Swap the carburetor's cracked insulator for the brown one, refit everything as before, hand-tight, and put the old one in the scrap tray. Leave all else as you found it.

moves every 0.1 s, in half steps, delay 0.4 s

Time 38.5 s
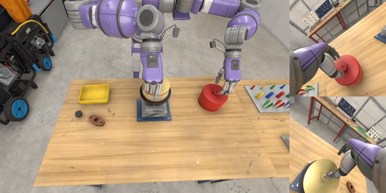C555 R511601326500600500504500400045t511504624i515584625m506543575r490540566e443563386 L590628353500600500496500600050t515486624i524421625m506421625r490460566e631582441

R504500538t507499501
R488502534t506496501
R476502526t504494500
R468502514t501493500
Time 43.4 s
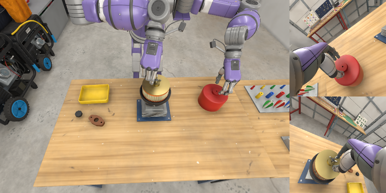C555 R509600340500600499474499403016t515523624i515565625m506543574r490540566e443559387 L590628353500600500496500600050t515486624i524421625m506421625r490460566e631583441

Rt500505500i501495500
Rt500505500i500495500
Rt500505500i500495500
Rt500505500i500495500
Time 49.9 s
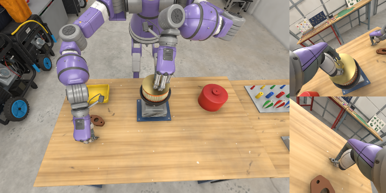C555 R443656301500600500505500400000t515536624i517552625m506546563r490543556e419593395 L513604340486599499495500600034t515477624i524430625m506427625r490460566e587576392

Rt500500501m500500504r500499506 Li500504500
Ri500500501m500497505r500500504 Li500504500m500504500
Rt500501500m500498505 L500502500i499500500m500504500
Rm500500505r500500502 Li500499500m500504500
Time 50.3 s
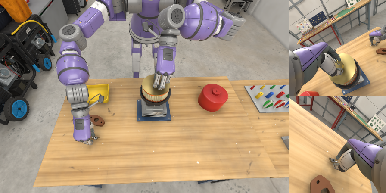C555 R443656301500600500505500400011t515528624i515563624m506544565r490541560e419593395 L513604340486599499495500600028t515477624i524435625m506432625r490460566e587576392

Rr500500501 Lt500495500i500503499m500501500
Lt500489498i499507498m500502499r500500497
Ri500499500 Lt501483496i499510497m500505498
R500494502 Lt501484496m500506497r500500497
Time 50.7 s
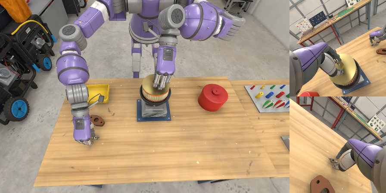C555 R443656301500600500505500400010t515529625i515565626m506542571r490540565e419593395 L513604339486599499495500600027t515478624i523437626m506435625r490460566e587576392

R500480502 Lt501489498i499509498m500503499r500500497
R500468500 Lt502490498
R500462498e494476500 Lr500500497
R500470500 Lr500500497
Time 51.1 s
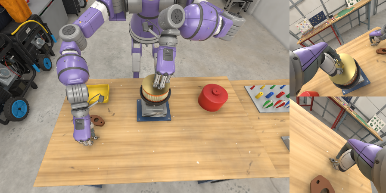C555 R443656301500600500505500400010t515529624i515565626m506543574r490540566e419593395 L513604340486599499495500600022t515474624i524438625m506437624r490460563e587576392

R500484500
Lr500499497
hold
hold
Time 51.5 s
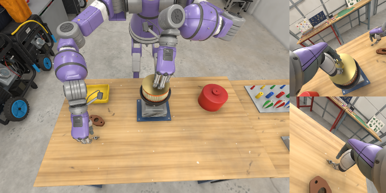C555 R443649301500600500504500400010t515529624i515564626m506543574r490540566e418591395 L513604340486599499495500600022t515475624i524438626m507438624r490460560e587576392

Rt500498500i500502500 L500486500r500499499e498482500
L500468500e498478500
L500454500t503488497i498509497r500498499e496474500
R500494500 L500454500t503489498
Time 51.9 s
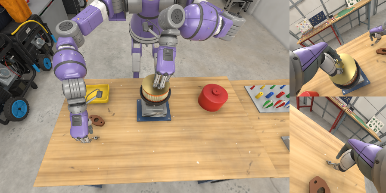C555 R443648301500600500504500400010t515529624i515564626m506543574r490540566e418589395 L513604340486599499495500600022t515475624i524438626m507438624r490459557e587576392

R504472502 L500452500t503488498
R512450508 L500456500t502486497i498510497
R532432524496500500500 L500452500t502484496i498511496m499503499
R552428542 L502454502
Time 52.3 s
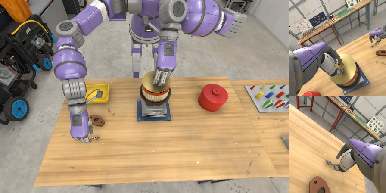C555 R443648301500600500505500400012t515527624i515566626m506543574r490540566e418589395 L513598340486599499495500600022t515475624i524438626m506438624r490457556e587573392

R570432554496500500500 L516452512i498512496m500504499
R578438558494500500500e484468510 L538452524
R582440562494500500500 L566468540
R582440564496500500500 L586492552
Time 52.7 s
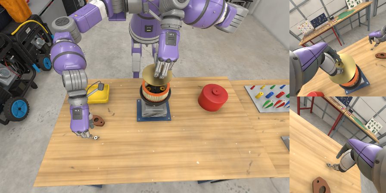C555 R448638304500600498505498400013t515527624i515566626m506543574r490540566e415586397 L513589339486599499495500600022t515474624i524438626m506438624r490456556e585568392

R582442564496500500500 L590526556e592524552
R580444560496500500500 L580550550502502500500e588530556
R580444560496500500500e518470488 L562576540
R580442560496500500500e526464484 L548594532
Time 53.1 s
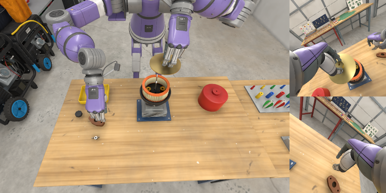C555 R463625316500600494504494400013t515527624i515566626m506543574r490540566e411579399 L522581345486599499495501600021t515474624i524438626m506438624r490456556e590564395

R580442560496500500500e534468480 L538602524
R580446560496500500500e540466476 L536606522
R582440560494500500500 L534606522
R580444560494500500500 L534604522
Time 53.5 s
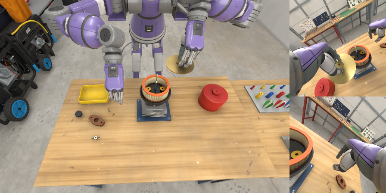C555 R480612329500599490504490401013t515527624i515566626m506543574r490540566e413574398 L538593355486599499496500600021t515474624i524438626m506438624r490456556e608571406

R582454564496500498500 L534606522
R580476562496500500500 L534606522
R564520548496498500500e554494480 L534608522
R542564530e534518484 L532608522
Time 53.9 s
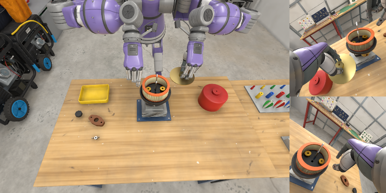C555 R496601341500599486504486401013t515527624i515566626m506543574r490540566e421567393 L545615360486599500496500600021t515474624i524438626m506438624r490456556e617581415

R518574514 L524602516
R506558506 L514592510m500502499
R500530500 L506566504
L502544502
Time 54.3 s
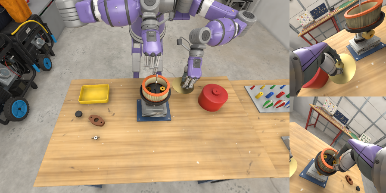C555 R511600352500598482504482402013t515527624i515566626m506543574r490540566e433563389 L552636364486599500496500600021t515474624i524438626m506438624r490456556e623590426

L500520500
hold
hold
Rt500503500i500497500 Lt502488497i498509497
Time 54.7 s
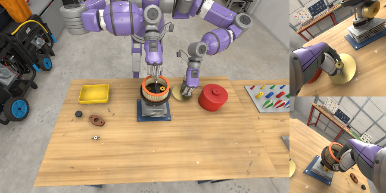C555 R512609353500598483504483402013t515527624i515566626m506543574r490540566e435568387 L555653366486599500496500600021t515474624i524438626m506438624r490456556e625596431

Rt500505500i500494500 Lt501496499i499503499m500501500
Lt500501500i500499500m500499500
Rt500504500i500494500 Lt500501500i500499500m500498500
Rt500504500i501494500 Lt500501500i500498500m500498500
Ri501494500 Lt500502500i500498500m500497500
Rt500504500i501494499 Lt500505500i500493500m500493501r500501502
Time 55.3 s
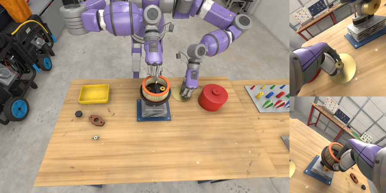C555 R512609353500598483504483402009t515529624i516563626m506543574r490540566e435568387 L555655366486599500496500600022t515475624i524438626m506438624r490456556e624597431

Rt499500500i500497499 Lt500509500i500488500m500489501r500501505
Rt500505499i501494498r500500499 Lt500505500m500489501r500501505
Rt501509497i502490497m500500497r500500497 Lt500502500m500491501r500501505
Rt501512496i502488496 Lm500493501r500501505
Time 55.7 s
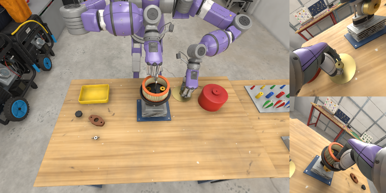C555 R512609353500598483504483402001t515534624i516557626m506543574r490540566e435568387 L555655366486599500496500600027t515477624i524435626m506436624r490456556e624597431

Rm500500497r500500497 Lr500501504
R500500500t501512496i502488495m500500497r500500497 L500500500m500496501r500501503
Rm500500497 L500484500r500501502e502484496
Rm500500497r500500497 L500466500e504476496
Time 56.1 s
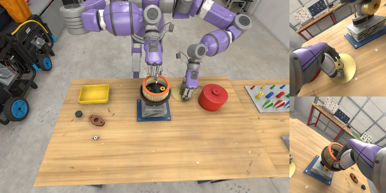C555 R512609353500598483504483402000t515534624i516555626m506543573r490540565e435568387 L554655366486599500496500600044t515483624i524424626m506425625r490458561e624597431

L500452500m500501500e502482498
Rt501511497m500500497r500501497 L500454500i500501500m500503500e502484498
L502470500
L500488500
